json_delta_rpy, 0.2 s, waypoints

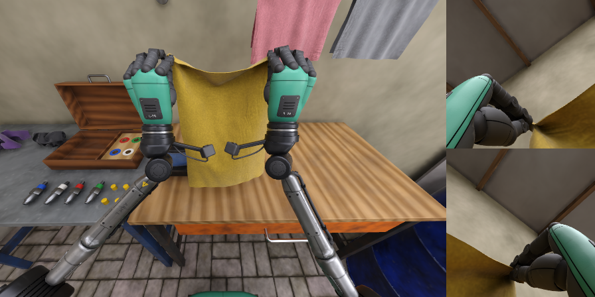R 497 -104 1248, 93 0 38, -38 0 93, 0, tips 16 43 126, 21 51 126, 8 49 127, -12 47 122, -28 49 109. L 496 117 1243, 93 -1 37, 37 0 -93, 0, tips 13 -45 124, 22 -48 125, 6 -50 127, -13 -47 122, -28 -49 110. Base. Head 0 34. Camera 140 1 1310, 75 0 -66, 0 -100 0

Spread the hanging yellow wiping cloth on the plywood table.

{"right": {"position": {"x": 0.4, "y": -1.1, "z": -0.6}, "rotation": {"roll": 0.0, "pitch": 0.0, "yaw": 0.1}, "thumb": {"thumb_x": 3.5, "thumb_y": 38.6, "thumb_z": -19.3}, "index": {"index_x": -2.5, "index_y": -21.2, "index_z": -9.2}, "middle": {"middle_x": -3.3, "middle_y": -12.2, "middle_z": -6.9}, "ring": {"ring_x": 0.0, "ring_y": -0.1, "ring_z": 0.0}, "little": {"little_x": 0.0, "little_y": 0.5, "little_z": 0.5}}, "left": {"position": {"x": 0.4, "y": -0.9, "z": 0.3}, "rotation": {"roll": 0.0, "pitch": 0.0, "yaw": 0.1}, "thumb": {"thumb_x": 6.0, "thumb_y": -31.3, "thumb_z": -17.1}, "index": {"index_x": -3.0, "index_y": 17.6, "index_z": -8.3}, "middle": {"middle_x": -1.0, "middle_y": 12.3, "middle_z": -7.2}, "ring": {"ring_x": 0.0, "ring_y": -0.3, "ring_z": -0.1}, "little": {"little_x": 0.0, "little_y": -0.4, "little_z": 0.0}}, "base": {"forward": 6.0, "left": -51.2, "turn_left": 0.0}, "head": {"pan": -0.2, "tilt": -0.4}}
